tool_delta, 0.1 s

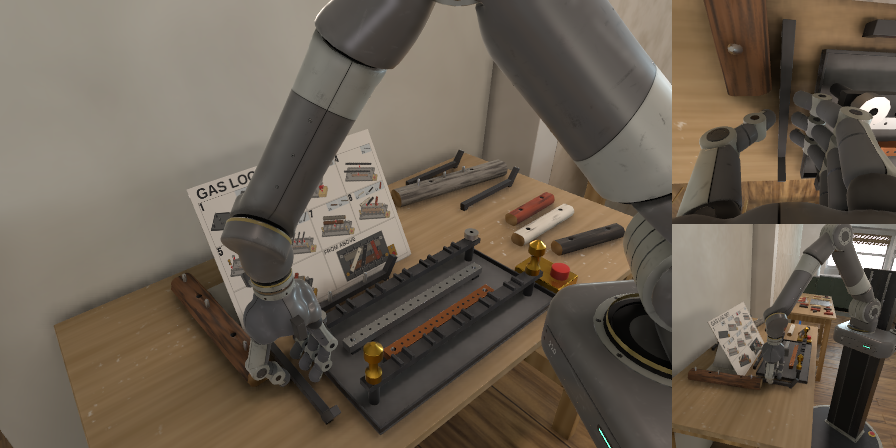R -103 602 516, 5 100 3, 81 -6 59, 20, tips 0 -23 176, 30 21 178, 0 20 178, -30 20 178. Base. Camera 644, -3 54 84, 100 6 0

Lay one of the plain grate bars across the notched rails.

R500499512500500500501t500500500i500500500m500501500r500500500 B500500500
